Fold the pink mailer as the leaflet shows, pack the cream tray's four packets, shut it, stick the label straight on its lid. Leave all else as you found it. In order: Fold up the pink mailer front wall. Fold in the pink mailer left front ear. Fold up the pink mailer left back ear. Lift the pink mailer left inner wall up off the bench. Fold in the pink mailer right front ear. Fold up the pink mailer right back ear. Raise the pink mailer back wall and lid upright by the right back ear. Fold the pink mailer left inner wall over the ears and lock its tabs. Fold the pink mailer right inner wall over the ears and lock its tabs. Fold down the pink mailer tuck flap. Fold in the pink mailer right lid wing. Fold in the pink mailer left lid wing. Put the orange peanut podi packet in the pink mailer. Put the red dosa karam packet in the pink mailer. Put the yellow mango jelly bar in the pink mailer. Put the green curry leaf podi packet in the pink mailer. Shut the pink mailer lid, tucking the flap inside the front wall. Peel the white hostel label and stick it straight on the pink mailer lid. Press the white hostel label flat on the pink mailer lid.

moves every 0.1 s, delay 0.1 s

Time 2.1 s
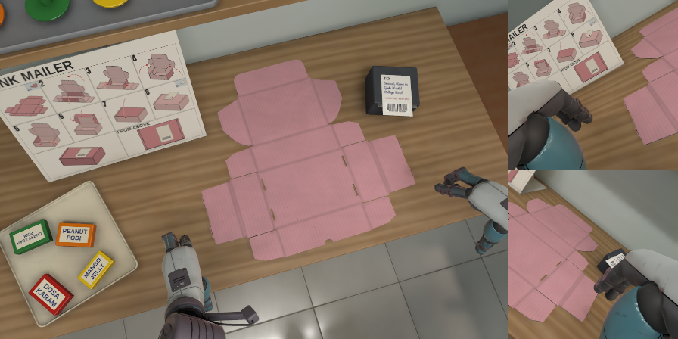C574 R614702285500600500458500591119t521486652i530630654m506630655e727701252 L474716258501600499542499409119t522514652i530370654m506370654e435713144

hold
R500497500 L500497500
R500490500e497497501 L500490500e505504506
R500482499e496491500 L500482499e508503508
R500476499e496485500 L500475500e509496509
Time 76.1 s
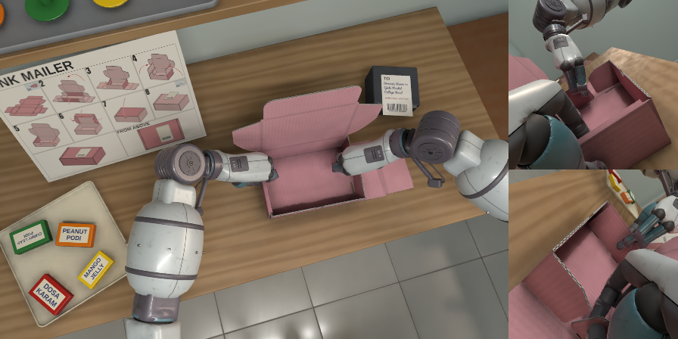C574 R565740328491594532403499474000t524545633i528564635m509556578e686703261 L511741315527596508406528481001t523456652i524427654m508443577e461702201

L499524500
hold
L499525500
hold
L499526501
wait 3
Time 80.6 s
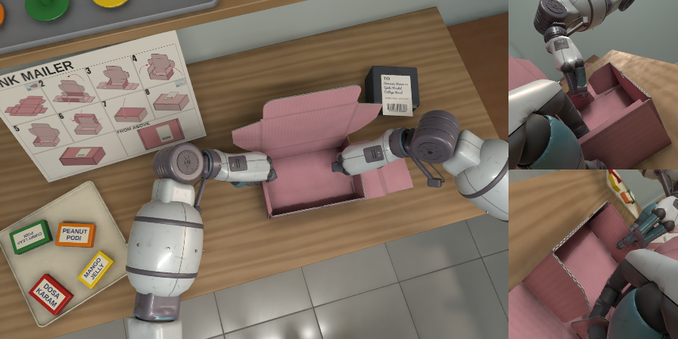C574 R565740328491594532403500474000t524546633i528564635m509556578e686703261 L511741315529595507406530481000t523456652i524428654m509443577e462703201

L500521500
L500522500
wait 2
L501523501
L501525501
L501527500
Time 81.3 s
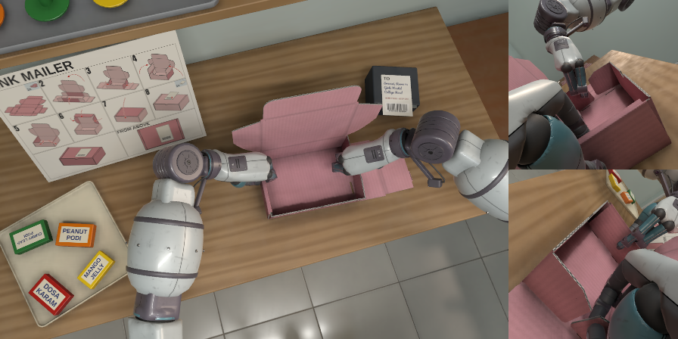C574 R565740328491594532403499474000t524546633i528564635m509556578e686703261 L511741315529595507406530482000t523456652i524428654m509443577e462704201

L501528500
hold
L501529500
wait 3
L501530501
hold
hold
Lt500484495i503516494
L501531500t500487496i502513495
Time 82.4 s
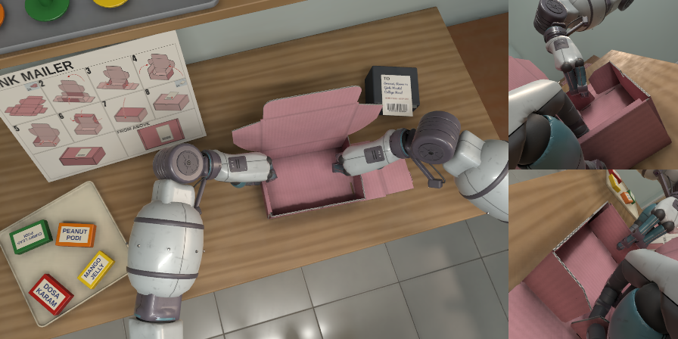C574 R565740328491594532403500474000t524546633i528564635m509556578e686703261 L511741315529595508406530482000t523456652i524428654m509443577e462704201

Lt500490497i502510497
L500532500t499491497i501509497
Lt499492498i501508498
Lt499493498i501507498
Lt499494498
L501533501i501506498
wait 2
Lt499494499m500501502
hold
Li501505499
L499532500
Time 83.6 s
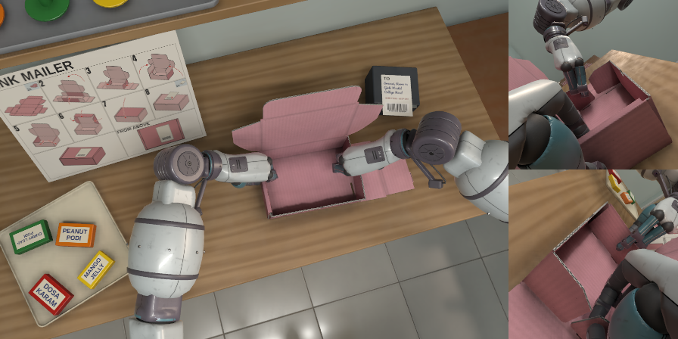C574 R566739328491594532403499474000t524546633i528564635m509556578e686703261 L511741315529595509406530482002t523458653i524428654m509443576e462704201

hold
Rt501513493 L499529500t499488496i501510496m500502504
R498505503501500500500 L500521500t501480493i503517493
R499505502 L500513501496501500500t501478492i503520492
R499505501501500500500 L500508501t501478492m500501503
R499505501501499500500 L500505501i503520492m500501502
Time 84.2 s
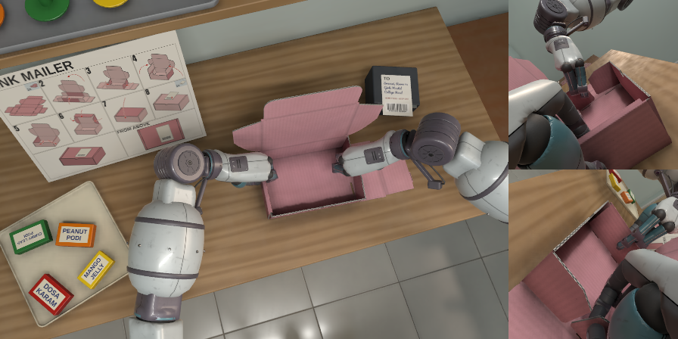C574 R565740328491594533403500475000t524545633i528564635m509556578e687703260 L511741315529595508406530482000t523457652i525429654m509443577e462704201

L500504501t502477492i504521492
Rt500508496i501493496
Rt500501500i500499500
Rt500499500i500501500
hold
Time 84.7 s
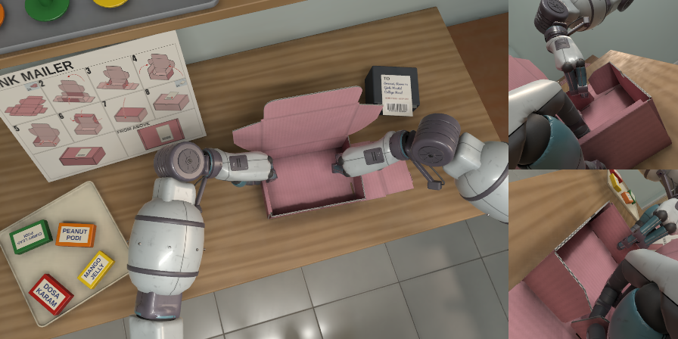C574 R565740328491594534403500474000t524545632i528564635m509556578e687703260 L511741315529596507406529482000t523456653i525429654m509444577e462704202

Rt500499500i500501500
Rt500499500i500501500
Rt500495500i499505500
Rt500491501i498513500m500499506
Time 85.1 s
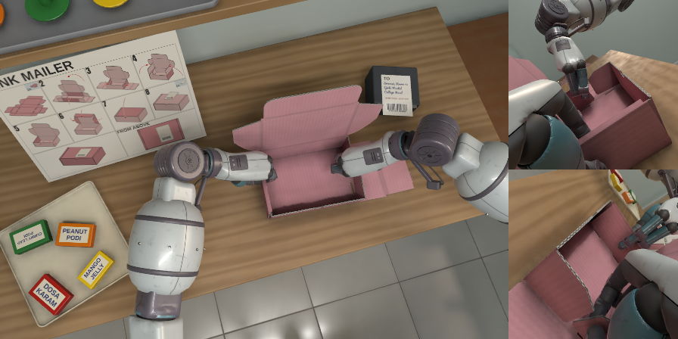C574 R565741328491594534403500474000t524543633i528566635m509556578e687703260 L511741315529596507406529482000t523456653i525429654m509444577e462704202

Rt500490502i498513500m500499507
Rt500495500m500501509
Rm500500509
Rt500501499m500500507
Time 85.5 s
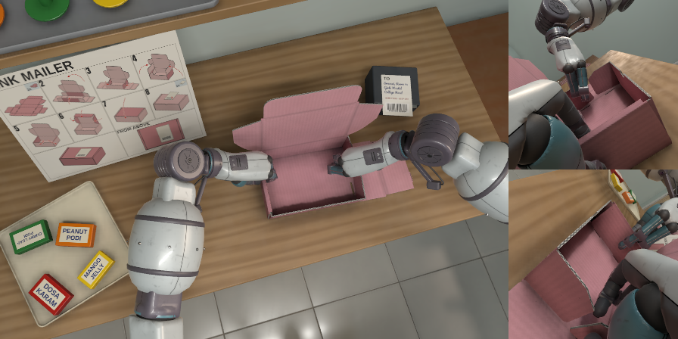C574 R565741328491594534404500474013t524534634i526579635m509555585e687703260 L511741315529596507406529482000t523456653i525429654m509444577e462704202

Rt500502500
Rt500502500m500500502
hold
hold
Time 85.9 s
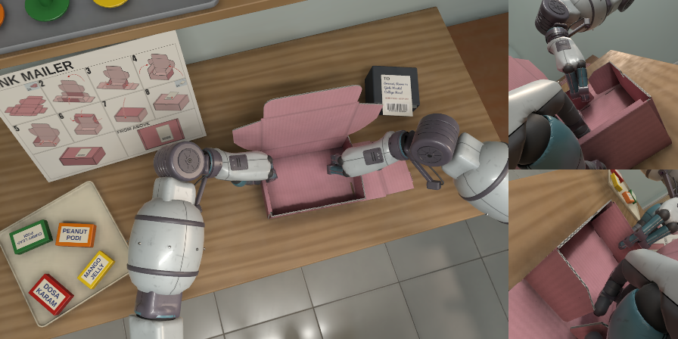C574 R565741328491594534403500474011t524536633i526580635m509555592e687703260 L511741315529596507406529482000t523456653i525429654m509444577e462704202

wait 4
R500500499
R500499499
hold
hold
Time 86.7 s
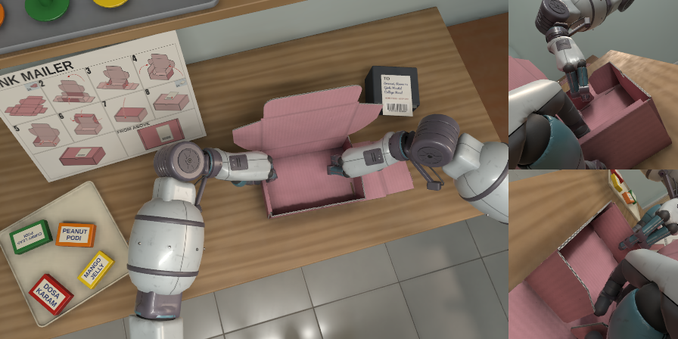C574 R565740328491594534404500474011t524536633i526580635m509555593e687703260 L511741315529596507406529482000t523456653i525429654m509444577e462704202

hold
R505491498500505500500
R509483494500508500500
R509485485500506500500
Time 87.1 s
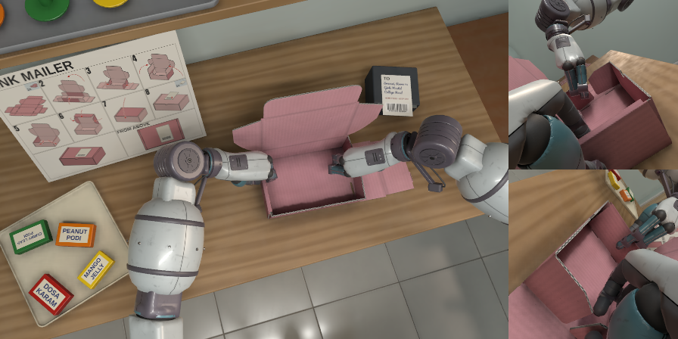C574 R566738327492594534402500478011t524536633i526580635m509555593e688703260 L511741315529596507406529482000t523456653i525429654m509444577e462704202

R507496477e517496494
R505502475
R504504478
R503504487
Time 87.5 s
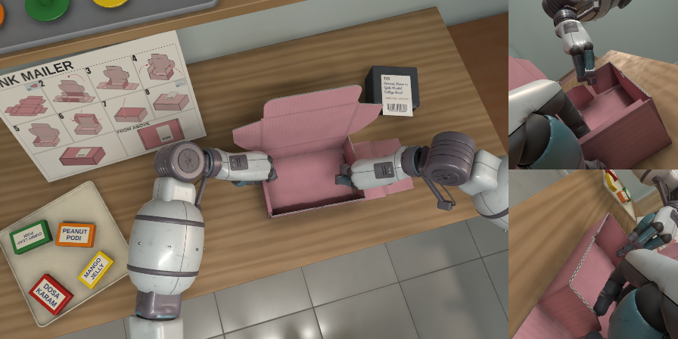C574 R569736318493594534402500482011t524536633i526580635m509555593e696701257 L511741315529596507406529482000t523456653i525429654m509444577e462704202

R501502496
hold
Ri500498500
Rt500504500i501495500
hold
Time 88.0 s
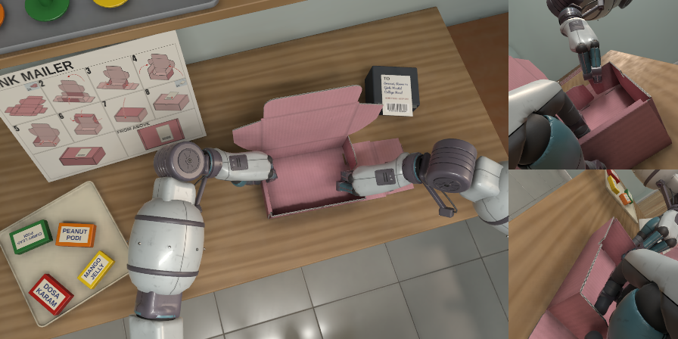C574 R570736315493594534402500481011t524536633i526580635m509555593e697701256 L511741315529596507406529482000t523456653i525429654m509444577e462704202

Ri501495500
Rt500503500i500495500
Ri500495500
Rt500503500i500495500
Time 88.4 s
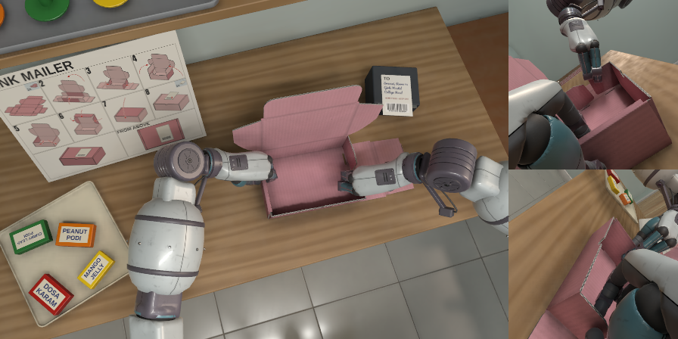C574 R570736316493594534402500481004t524540633i527574635m509555593e697701256 L511741315529596507406529482000t523456653i525429654m509444577e462704202

Rt500504500i501495500
Rt500504500i501495500
Rt500504500
Rt500504500
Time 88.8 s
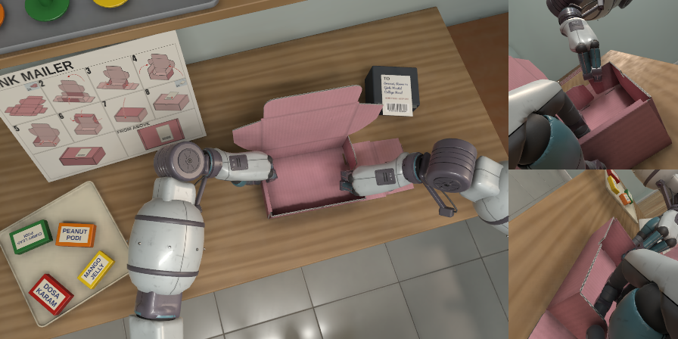C574 R570736316493594534402500481000t524544633i528567636m509555593e697701256 L511741315529596507406529482000t523456653i525429654m509444577e462704202

Rt500502498i500497498
Rt501507495i501492495m500500497 Lt503477492
Rt502512493i502488492m500499496
R500501501i503488492
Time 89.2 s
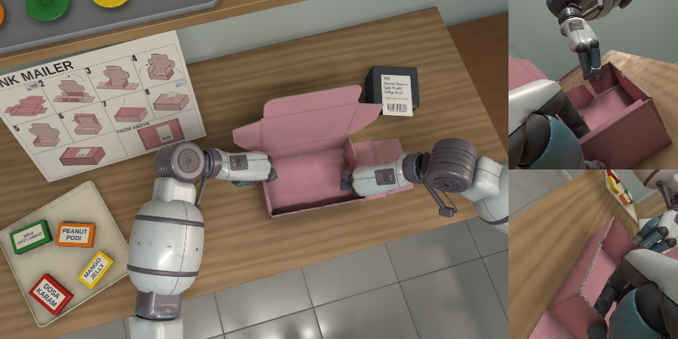C574 R570736316493594534402500481000t524546633i528566635m509555592e697701256 L511741315529596507406529482000t523456653i525429654m509444577e462704202

Rt502513494i503487493m500500496
R500501501499500500500m500500496
R499501502497500499500m500500496
R498502503494500499500m500500496
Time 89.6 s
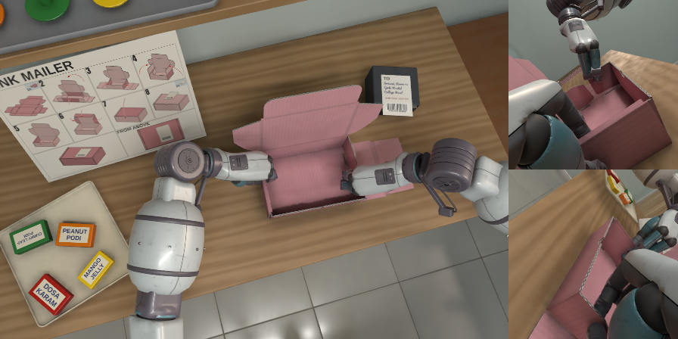C574 R570737316493594534402500482000t524547633i528565635m509554587e697701256 L511741315529596507406529482000t523456653i525429654m509444577e462704202

R497504503493500499500
R499505504493500498500t502513493m500500496
R500506504494500498500
R499504503495500499500m500501497
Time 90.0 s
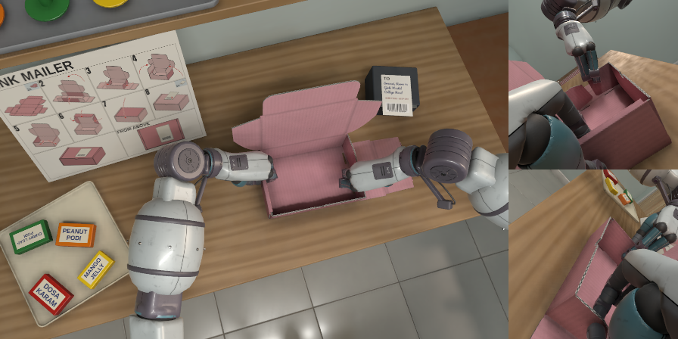C574 R569737316495597525402500482000t524546633i528565635m509554582e694701258 L511741315529596507406529482000t523456653i526429654m509444577e463704202

hold
hold
L500506500t503479492i502519492
L501512500498500501500t503481493i502517493
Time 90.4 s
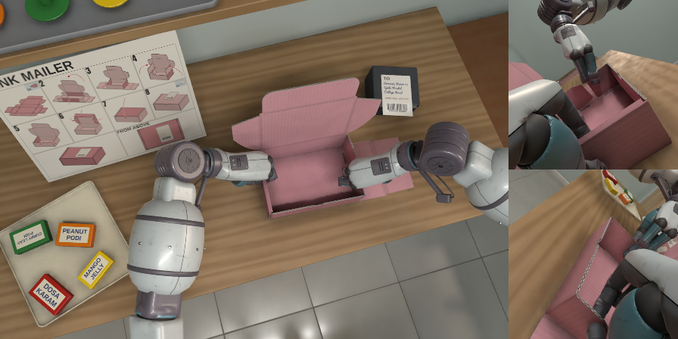C574 R569738317496598521402499482000t524546633i528565635m509555579e692701259 L511741315529596507406529482000t523456653i525429654m509444577e462704202

L501518500t502482494i502516494
L501520500498500501500t500483494i503515494
L500521500i503514494
Lt500484495i502514495
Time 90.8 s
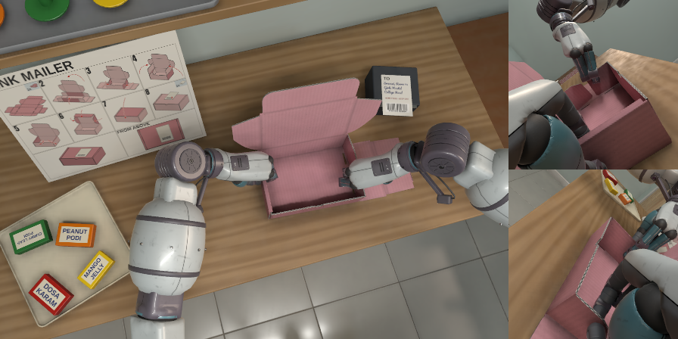C574 R569737316495598521402500482000t524546633i528565635m509555579e692701259 L511741315527596507406528482000t523456653i525430654m509443576e463704202

L500522500i502513495
Lt500485495
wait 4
L500524500t500487496i501511496
L500526500t500489497i501509497
L500528500t499490497i501508497
L500529500
Lt499491497i501507498
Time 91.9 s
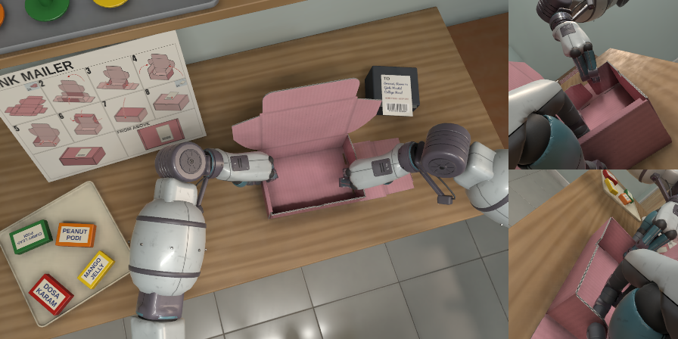C574 R569737316496598522402500482000t524547633i528565635m509555579e692702259 L511741315527596508406528482000t523457653i525429654m509443576e463704202

L500530500
hold
L500531500t499491498
hold
Lt499492498i501506498
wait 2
L499504502t499486496i501511496m500501503
L500503501497500501500t500481493i502517493
L502502501498500502500t501481493
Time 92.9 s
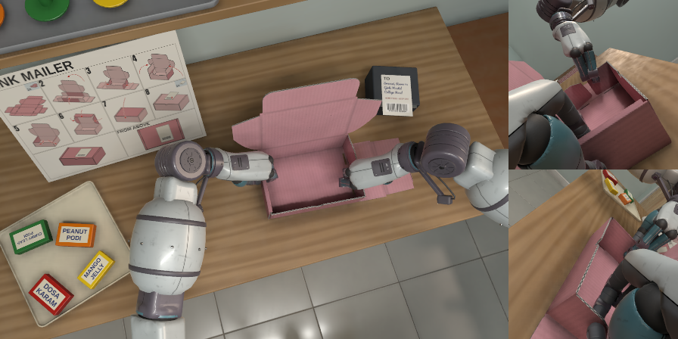C574 R569738317496598521402500482000t524546633i528565635m509555579e692702259 L511741316527596506406527482000t523456653i525429654m509444578e463704202

L502499499498500505500t501481493i503517493
L503499499498500507500
L502500500498500507500
L501507500m500500501
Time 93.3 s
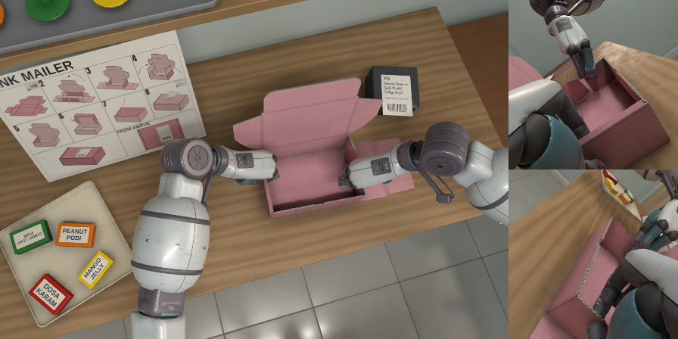C574 R569738317496598521402500482000t524546633i528565635m509555579e692702259 L512741315519598504404520481000t522455652i525430654m509444578e463702203

L500514501
L500520500e502504500
L500525500
L500528500
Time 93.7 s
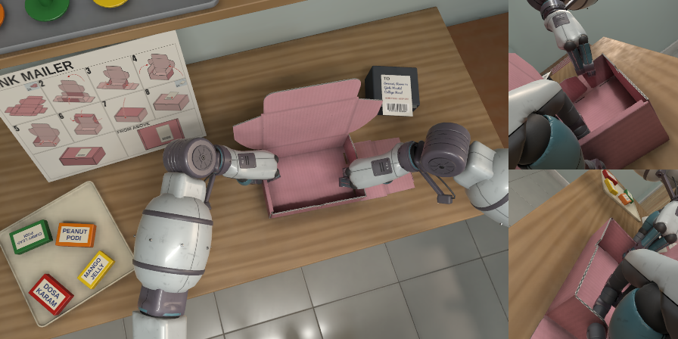C574 R569737316495598521402499482000t524546633i528565635m509555579e692701259 L512741316517598505403518481000t523454652i525430653m509443577e463701203

R499504502 L500530500
L499531500
hold
hold
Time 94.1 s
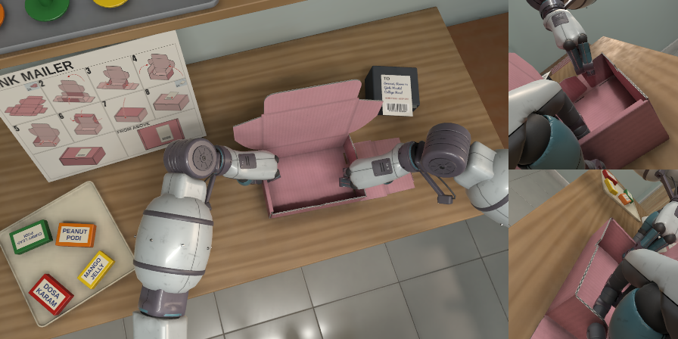C574 R569737316495598522402499482000t524547633i528565635m509555579e692701259 L512742316517598506403518482000t522455652i525431653m509442577e463701204

hold
R499502502t501507497i502493496
R500501501500500500500t501500500i500499500 L500527500t501486496i502512496
Rt500499500i500501500 L500514500499500500500t500495499i501504499m500500501
Rt500499500 L501501500500500500500t500501500i500499500
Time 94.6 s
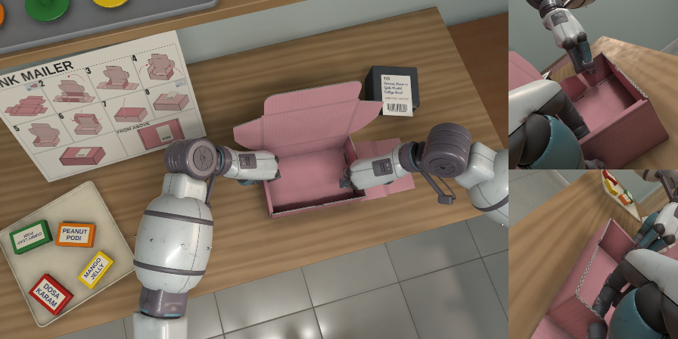C574 R569737316495597522402499482000t524546633i529565635m509555579e692701258 L512742316517598506403518482000t522455652i525431653m509443576e463701203

Rt500499499i500501499 L501496500
R500499501t500499500i500501500 L501492500t500501500
R501494499t500495500i499506500m500500501 L500486499i500500499
R502486500t500490502i498511500m500499506 L500478499t500503500i499497500m500501501
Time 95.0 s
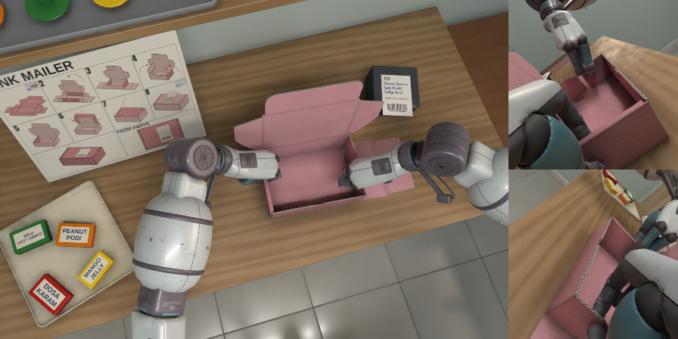C574 R569738317495598521402499482000t524544633i528567635m509555579e693701258 L512740316517598505403517482001t522457653i525429654m509442577e462701203

R509471503498500503500t500489501i498513500m500498509 L502464500499496500500t500508500i499491501m500500502e493483499
R519459508494499506500t500490500i498512500m500499509 L505454500499491501500t500504500i499494501m500504505e489478497
R536462513490498510500t500491499i499511500m500500507 L510462499498483502500t499504500m500501505e485482491
R548473517487498513500t500490502i499511500 L516479499497476503500i500499500m500502508
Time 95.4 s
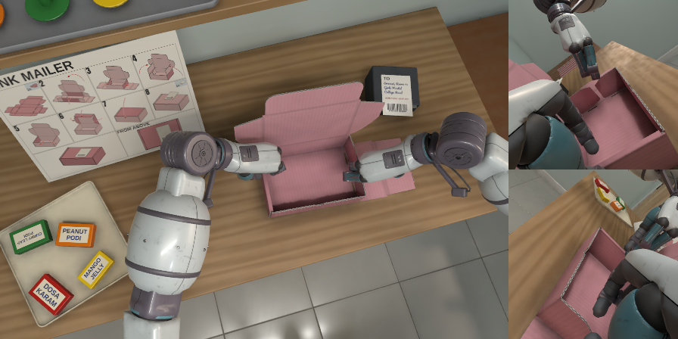C574 R573726318491598518402495481014t524533634i526580635m509553588e695698258 L513726316516599506404517476010t522463653i524422654m509444580e460694203

R555485519485498514500t497488508i498511503m500501503 L517493500496472504500m500500505
R554493520485498514500t497490510i498509506 L517496501496471504500i500499501
R545517514489498510500t498495505e515512487 L516500501496471503500m500500503
R532540507494499506500e512515487 L517503501497471503500i499499500
